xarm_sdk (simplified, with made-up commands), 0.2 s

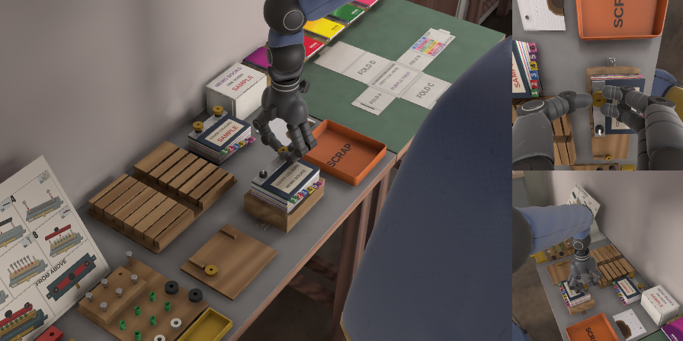R 705 -156 911, 0 0 -100, -98 -21 0, 12, tips 0 -19 158, 15 15 160, -15 15 160. Base. Camera -295 657 2028, 59 -44 -67, -59 -81 0
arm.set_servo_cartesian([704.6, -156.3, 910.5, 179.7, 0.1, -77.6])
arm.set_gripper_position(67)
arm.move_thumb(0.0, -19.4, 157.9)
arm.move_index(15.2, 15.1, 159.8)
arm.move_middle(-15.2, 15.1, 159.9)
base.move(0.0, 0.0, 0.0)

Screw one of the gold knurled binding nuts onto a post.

arm.set_servo_cartesian([704.0, -156.1, 909.9, 179.7, 0.2, -103.1])
arm.set_gripper_position(1)
arm.move_thumb(0.0, -11.0, 154.0)
arm.move_index(15.2, 7.4, 155.9)
arm.move_middle(-15.2, 7.4, 156.0)
